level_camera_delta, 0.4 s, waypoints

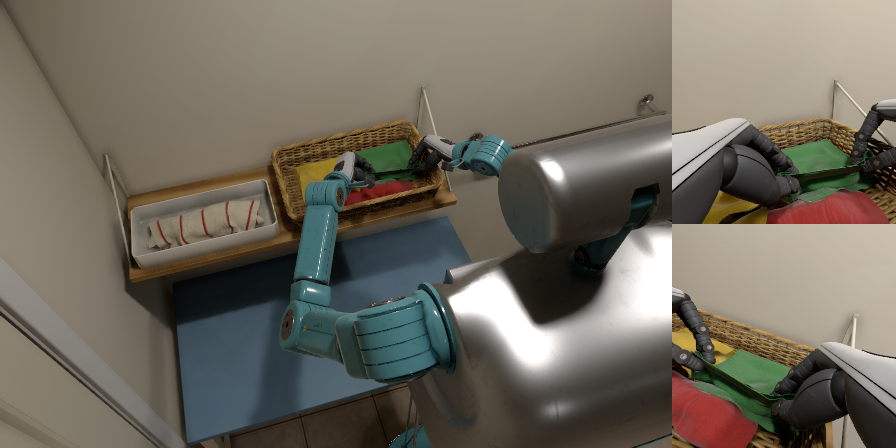R 165 919 886, -52 85 4, -26 -21 94, 0, tips 13 44 123, 22 52 126, 3 53 126. L 52 908 855, 61 72 33, 26 21 -94, 0, tips 16 -42 124, 22 -54 126, 4 -49 123. Base. Camera 1386, -3 79 61, 100 3 0

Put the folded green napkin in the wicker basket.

R501501498500500500500t506528485i497478489m501489494 L500500498t501487495i498512495m501502499 B500500500
